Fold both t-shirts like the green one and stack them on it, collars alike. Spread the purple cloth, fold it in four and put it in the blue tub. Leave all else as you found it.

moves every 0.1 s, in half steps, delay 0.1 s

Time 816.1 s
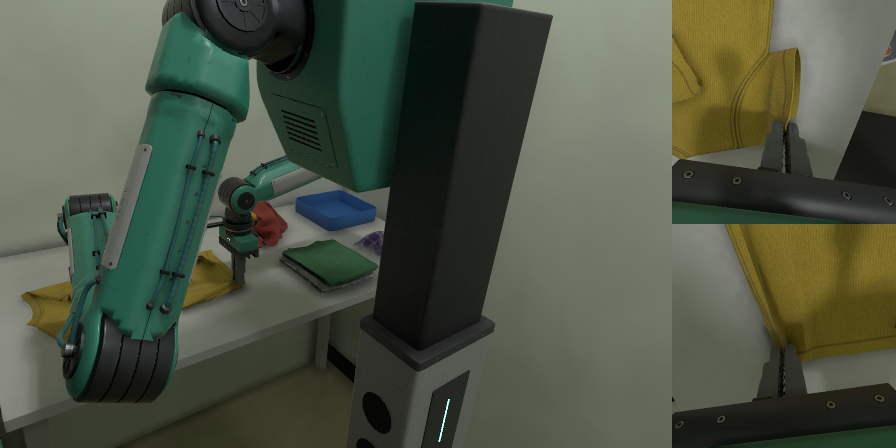C523 R453645498501600499439501579003e527564547 L402637436500600500562500422004e449588355

R495486509 L478462531
R493488511498500498500 L476468531
R493490511496500499500 L476476533
R493492511496500497500 L476480535498500498500
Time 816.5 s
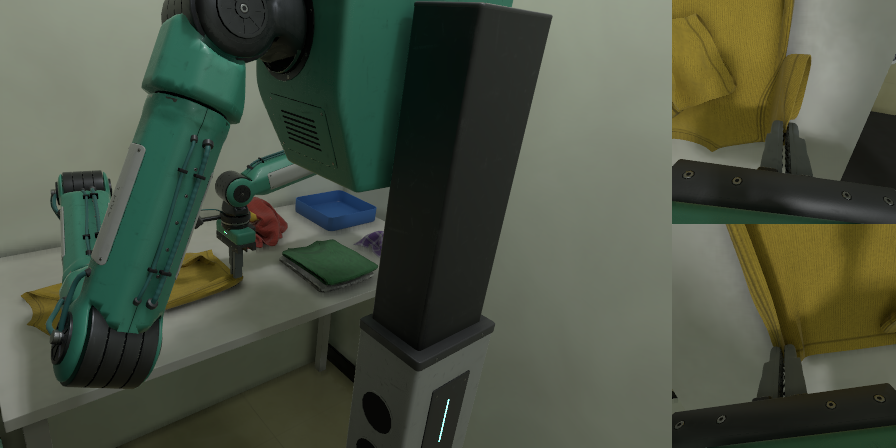C523 R451642500502600497439504579003e526562548 L396629444500600500562500422004e440590364

R493494511496500497500 L474482535496500497500e466508553
R493496511493500495500 L472486538496500497500e465508557
R494496513491500495500 L473488540493500495500
R493496511491500495500 L473490540493500495500e446494551
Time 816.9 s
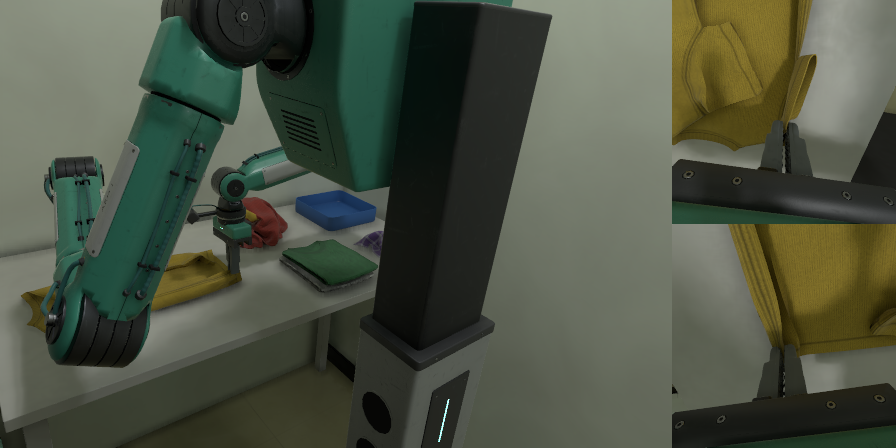C523 R449642503506600492439510578003e525561548 L389626452504600496562495422004e432592375

R493498511491500493500 L472494538493502495500e436482540
R493498511491500493500 L472500536491502495500e436478538
R493500511493500495500 L474506535491500493500e438478540
R495502511493500495500 L476512535493500493500e443478541
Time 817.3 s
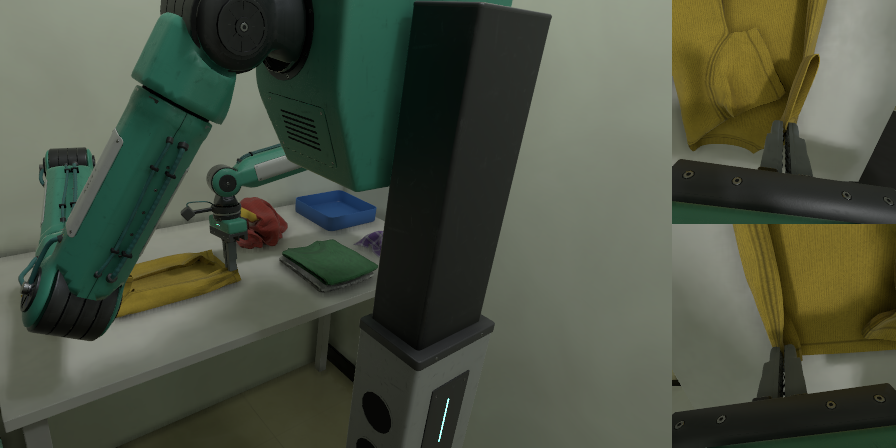C523 R447642505510599487439517578003e524561548 L384626459507599490561488422004e422589381

R495502511491500493500 L476518535491500493500e447476543
R493502509491500493500 L476522533491500493500e451474546
R495504509491500493500 L476524533491500493500e458476550
R497504508491500493500 L478524531491500493500e470484554
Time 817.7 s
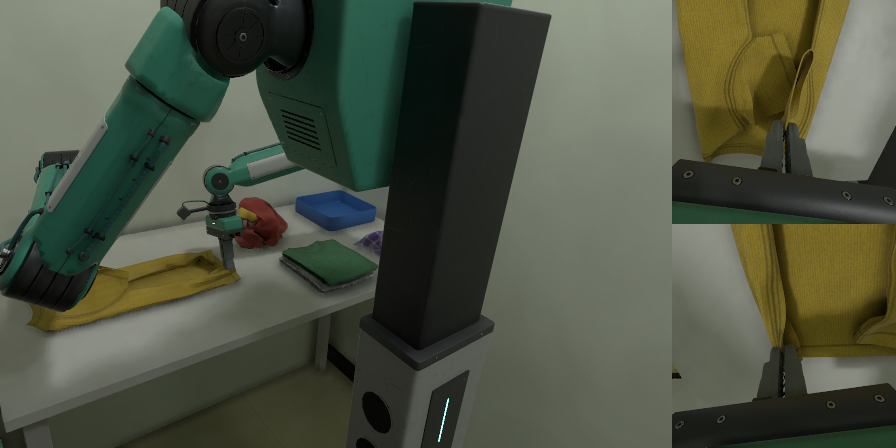C523 R445643508516597480441526576003e521561546 L377632467514597482560477424004e409582393

R497504508491500493500 L479524529491500493500
R495506509491500493500 L481528529491500493500
R497506508491500493500 L481530527491500493500
R499506506491500493500 L485530524491500493500
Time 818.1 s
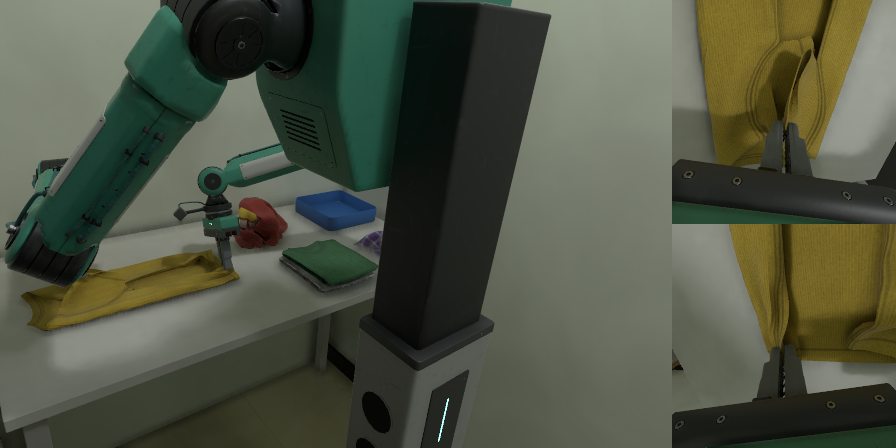C523 R444644510522594473442534574003e518562543 L372638474520595476559468426004e405580405

R499506504491500495500 L486528520491500495500
R499504504493500495500 L490524515494500497500
R500502502496500497500 L493518511496500499500
R502500500498500498500 L499508506
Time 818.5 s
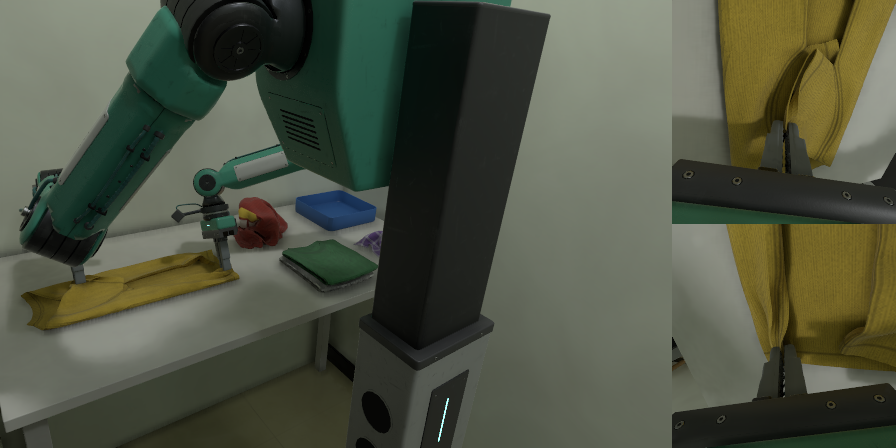C523 R443645511525592469444540572003e516562542 L369644477524593471558462427004e404579413

L502500502500500500500
hold
hold
hold
hold
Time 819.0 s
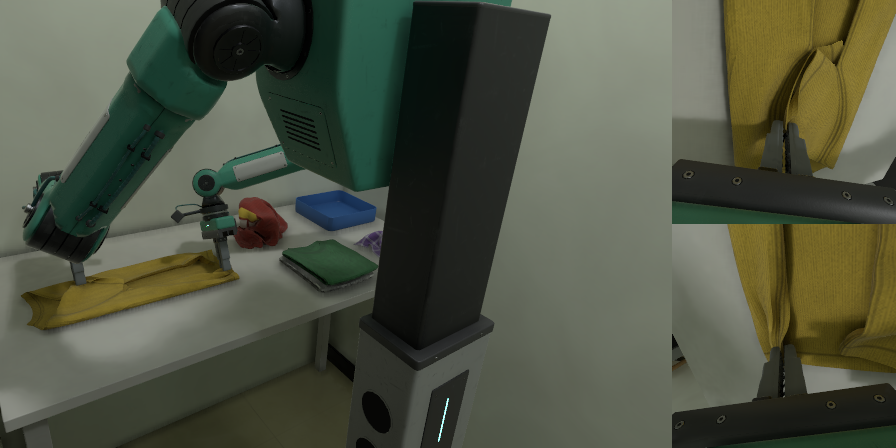C523 R443645510525591468444541572003e516562541 L369644478524593471558462428004e404578415

hold
R502500502
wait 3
R499498504498498500500 L500498502
R495500511498498502526 L499500504500502502524
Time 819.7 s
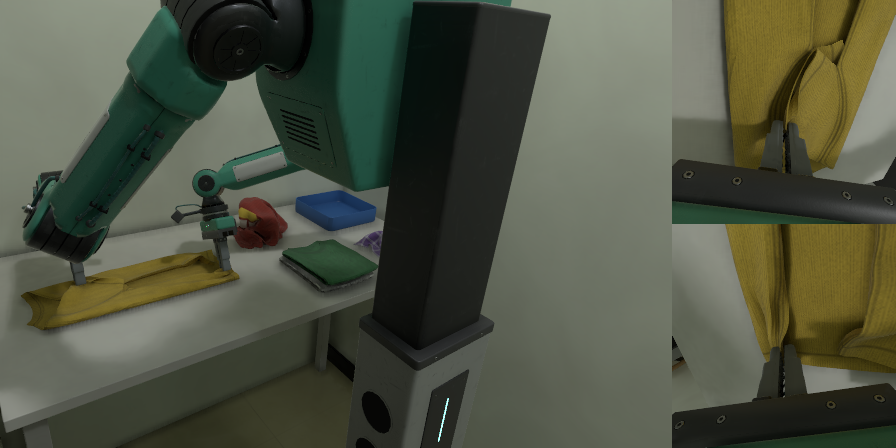C523 R443646511525591468444541572003e515562541 L369644478524593470558462428004e404578415

R488500518502500504500 L494500513502502504500
R485500522507500505515 L489500522507500505514
R479498529509500507500 L481498529509500507500
R476498533511500509500 L480496531511500509500
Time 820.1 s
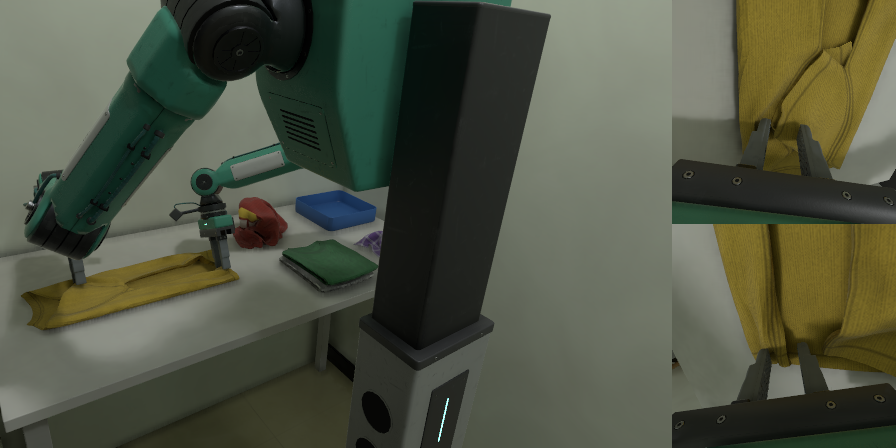C523 R440646515523593470442538573030e514561540 L366645481521594473558466426030e404577418

R476494533513500510500e485482506 L480492533513500510500
R479492529515500510500 L482490530516500512500
R488490520513500510500 L489488524513500510500
R499488508511502511503 L498486516511502509503
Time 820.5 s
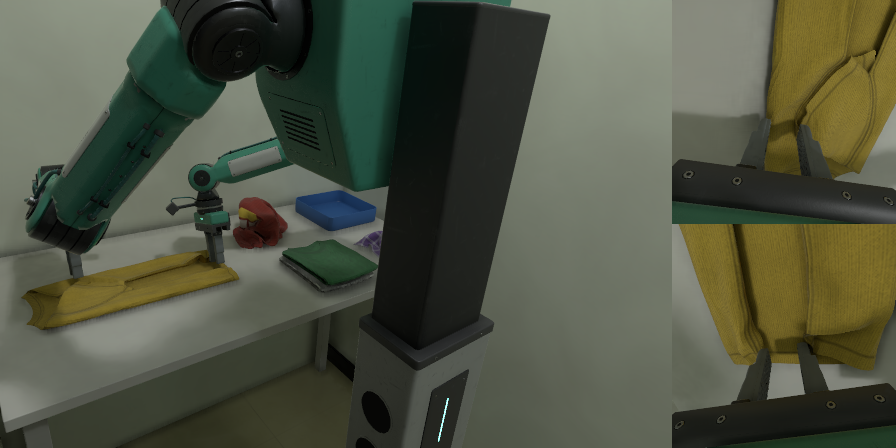C523 R434645522516597480440526576030e512558542 L362644488514597482560478423030e403577419

R506484503511508511500 L506484515511504509500
R510480503509512511500 L512480517511508509500
R513474504509516511500 L516476516509510507500
R515470506509518511505 L518472518509512505505
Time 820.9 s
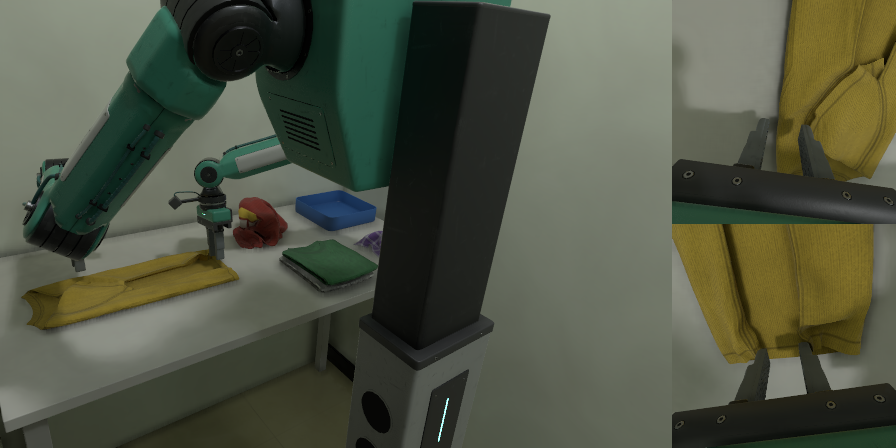C523 R435642523509599486443517580033e517557546 L362641491508599489559486420033e404578416

R517468506507520509500 L521472520507514505500
R517468504505522507500 L523472519506514503500
R514472502505518505500 L522476515504512501500
R512478501505514505500 L517480510504508501500
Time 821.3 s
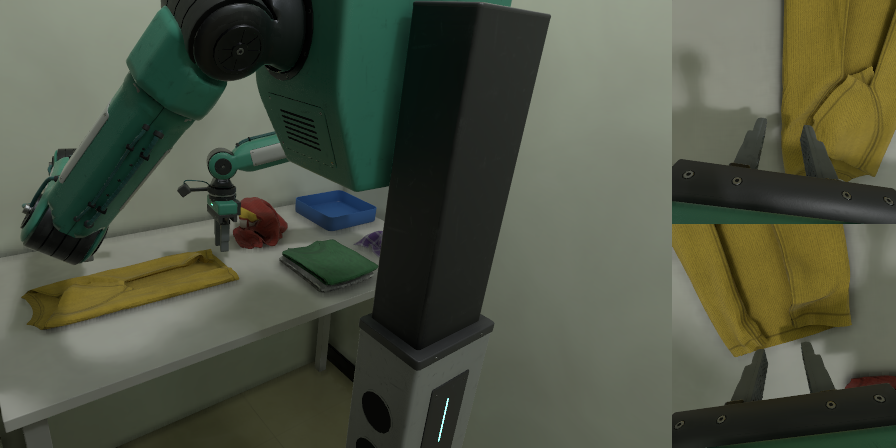C523 R438635524499600491456507590038e526555553 L367635496503600494550493414038e404578414

R508488501 L511488505502504502500
R504496500500502500503 L504496501500502500503
hold
L502498500
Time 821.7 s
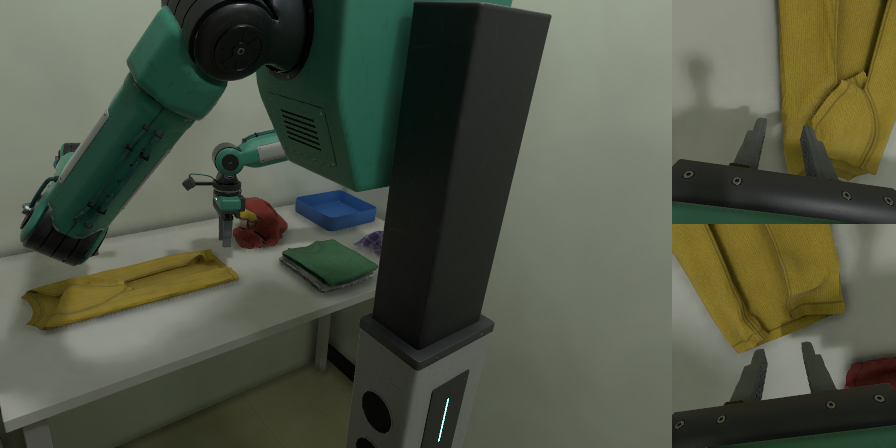C523 R439633524497600493460505592041e527555554 L368633497502600495547495412039e404578414

hold
hold
hold
R504498498498508502500 L511498505500508500500
R507498493499516504500 L517498510500516500500
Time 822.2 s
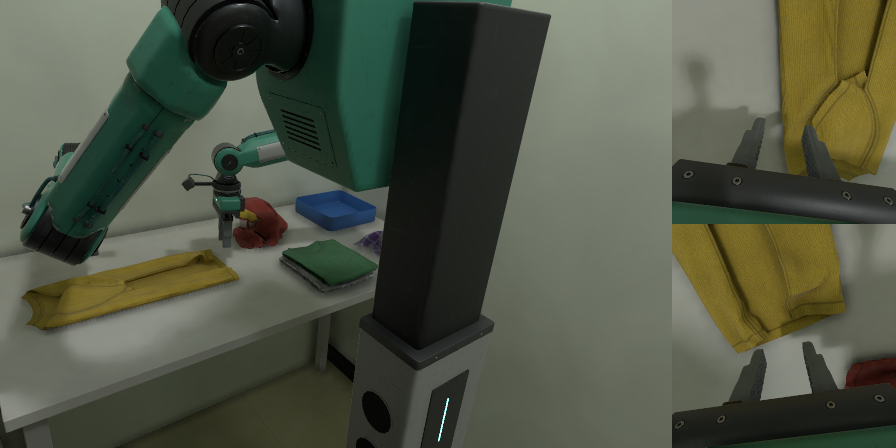C523 R439633524497600493461506592041e528555554 L368633497503600495547494412041e404578414

R511498491499524506500 L527496519502524500500
R513498488499530506503 L533496522502530498503
R512500486499534508500e522512501 L537498526502534498500
R510500487499536508500 L538496528502536498500
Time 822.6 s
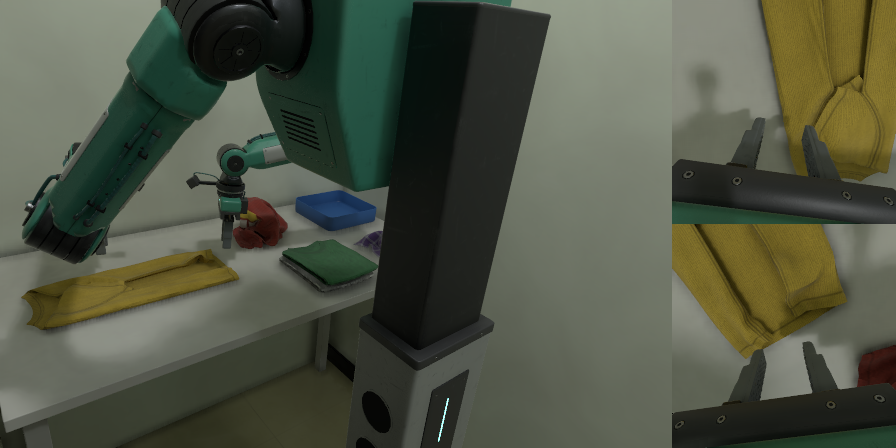C523 R441633522492599493476505597044e531558554 L373633500503600495532495405044e404578415

R510500487499536508500 L540496527500536496500
R510498487499534508500 L542498527500534496500
R510498487499534510500 L544498527501532496500
R510500487501532508504 L542496527502532498503
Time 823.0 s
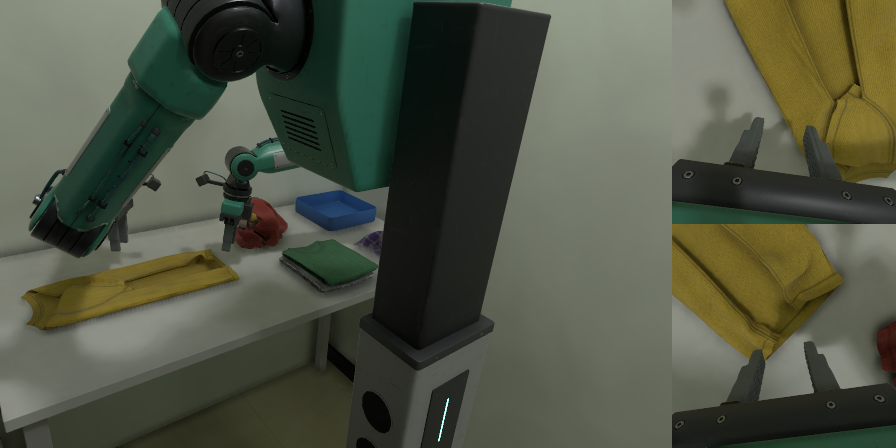C523 R443633519483598495505506600044e539562554 L382633507504600495502494400044e405578421

R508500487501532508500 L542496527500532498500
R508500487501530508500 L542498527500532496500
R509502489503530506500 L544498527500532496500
R509502489503528506500 L543498525500530496500
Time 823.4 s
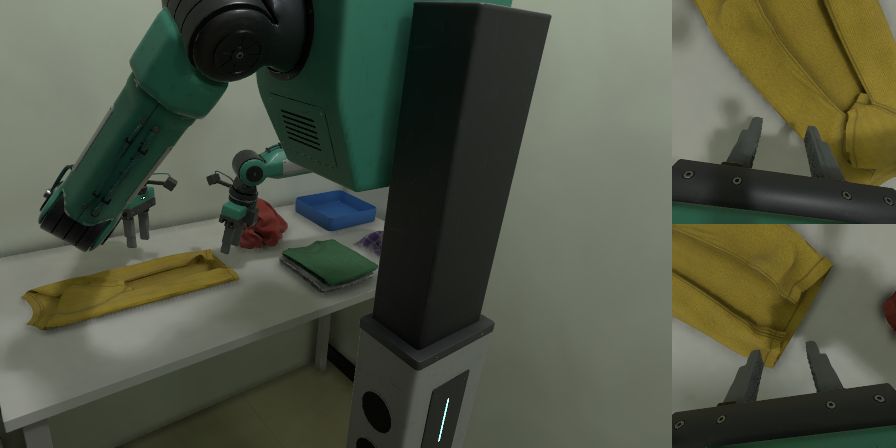C523 R444634516477597500528506596048e542567551 L391633513505600493478495403047e406577426

R506502487503526506500 L543498525500528496500
R506500487503526508500e506514487 L543498525498528496503
R506500487503526506500 L543498525498528498500
R507502489503526506503 L544498527500528498500
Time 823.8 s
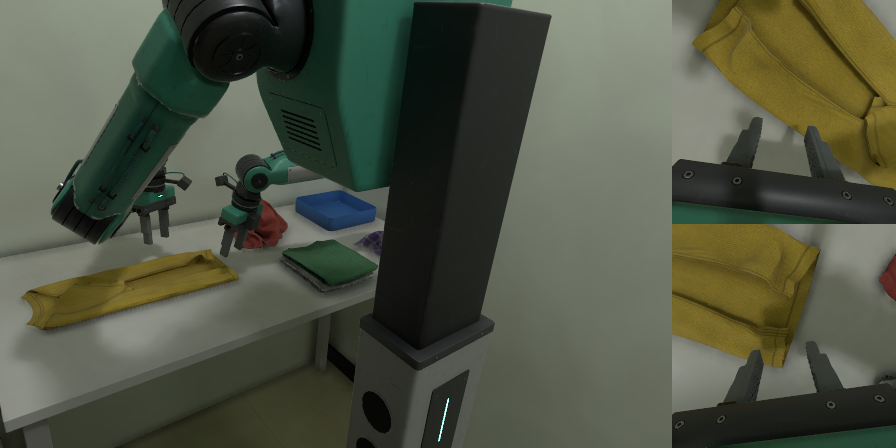C523 R445634514473596507547506588048e544570548 L400633519506599491457494410050e408576433

R504502487503524506500 L543498525500526496500
R504502487503522506500 L543496525498524496500
R505502489502520504500 L545498525498524496500
R505504489502520504500 L545500525498524498500e523498537
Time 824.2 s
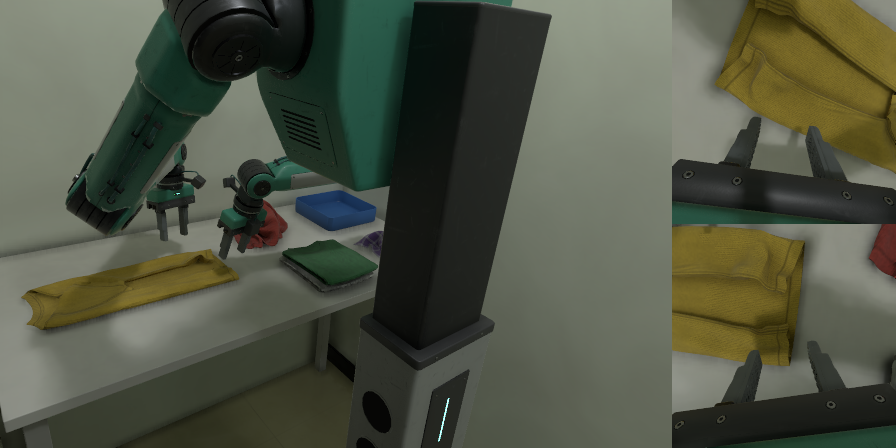C523 R446635512472595514561507579051e546575544 L409633525507599488440494420050e411575440

R502512488504520503500 L545510525498524498500
R500520486502518504500 L547522522496524499500
R499530488502516504500 L547536518496520500500
R499536490502514504500 L544546515496518500500
